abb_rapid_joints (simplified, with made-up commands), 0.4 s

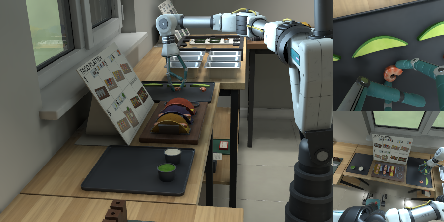R joints 96 80 -91 62 -85 98 32, 466 -619 15, -12 13 -98, -65 74 18, 54, tips 0 53 154, 19 10 200, -22 12 200. Torso joints 278. Camera 385 1229 614, 6 -93 -36, -100 -5 -4
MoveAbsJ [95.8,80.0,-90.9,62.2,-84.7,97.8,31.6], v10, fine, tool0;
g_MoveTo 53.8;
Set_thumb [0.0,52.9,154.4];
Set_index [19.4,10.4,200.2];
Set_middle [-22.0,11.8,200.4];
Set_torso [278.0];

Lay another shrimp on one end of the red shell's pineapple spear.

MoveAbsJ [103.1,80.0,-94.9,63.4,-84.8,101.1,33.0], v80, fine, tool0;
g_MoveTo 38.8;
Set_thumb [0.0,53.0,154.2];
Set_index [13.1,9.6,199.0];
Set_middle [-15.5,11.5,199.3];
Set_torso [277.2];
